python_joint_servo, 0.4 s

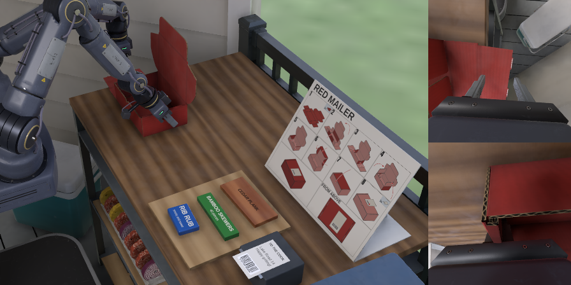R joints -41 55 -36 107 0 -2 19, 554 -101 885, 54 0 -84, 0 100 0, 9. L joints -32 71 -75 87 -122 -65 133, 524 262 892, 0 -7 -100, 0 100 -7, 64. Torso joints 548. Base. Camera -73 -1542 2043, 37 69 -62, 88 -47 1
right.servo_j([-0.708, 0.968, -0.636, 1.872, 0.000, -0.038, 0.326])
right.gripper.move(0.009)
left.servo_j([-0.556, 1.232, -1.309, 1.523, -2.128, -1.134, 2.324])
left.gripper.move(0.064)
torso.move(0.548)
base.move(0.000, 0.000, 0.000)

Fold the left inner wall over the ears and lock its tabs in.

right.servo_j([-0.698, 1.004, -0.633, 1.881, 0.007, -0.099, 0.333])
left.servo_j([-0.546, 1.268, -1.279, 1.512, -2.101, -1.106, 2.331])
torso.move(0.547)
